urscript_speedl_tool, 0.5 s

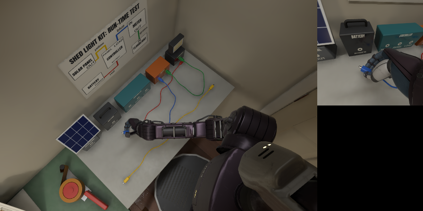R -149 1017 229, -46 83 -31, -23 23 95, 9, tips 13 28 104, 20 51 105, 6 50 105, -8 36 47, -18 35 42. Base. Camera 1075, 0 94 33, 100 0 0

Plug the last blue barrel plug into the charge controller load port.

speedl(in_tool([-0.103, 0.090, -0.095, -0.03, 0.24, 0.62]), a=5)
rq_move(255)
set_thumb([0.000, 0.000, 0.000])
set_index([0.000, 0.000, 0.000])
set_middle([0.000, 0.000, 0.000])
set_ring([0.000, 0.000, 0.000])
set_little([0.000, 0.000, 0.000])
set_base([0.000, 0.000, 0.000])
